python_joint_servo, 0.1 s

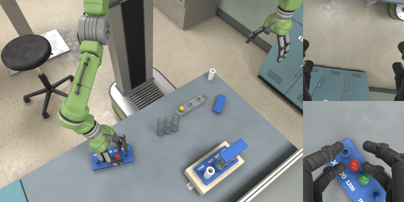R joints 43 23 15 48 58 -95 39, 551 -474 67, 42 26 -87, 53 -85 0, 27, tips 18 -22 147, 18 22 147, -18 21 146, -18 -21 146. L joints 6 10 47 55 127 141 124, 574 239 206, 3 -2 -100, -100 -7 -3, 126, tips 18 74 147, 18 -74 147, -18 -74 147, -18 74 147. Torso joints 825. Camera 863 -557 867, -45 33 -83, 59 81 0
right.servo_j([0.755, 0.405, 0.253, 0.840, 1.009, -1.654, 0.687])
right.gripper.move(0.027)
right.move_thumb(0.018, -0.022, 0.147)
right.move_index(0.018, 0.022, 0.147)
right.move_middle(-0.018, 0.021, 0.146)
right.move_ring(-0.018, -0.021, 0.146)
left.servo_j([0.100, 0.167, 0.817, 0.957, 2.214, 2.464, 2.161])
left.gripper.move(0.126)
left.move_thumb(0.018, 0.074, 0.147)
left.move_index(0.018, -0.074, 0.147)
left.move_middle(-0.018, -0.074, 0.147)
left.move_ring(-0.018, 0.074, 0.147)
torso.move(0.825)

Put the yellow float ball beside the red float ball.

right.servo_j([0.726, 0.285, 0.398, 0.964, 1.068, -1.828, 0.839])
right.gripper.move(0.028)
right.move_ring(-0.018, -0.022, 0.146)
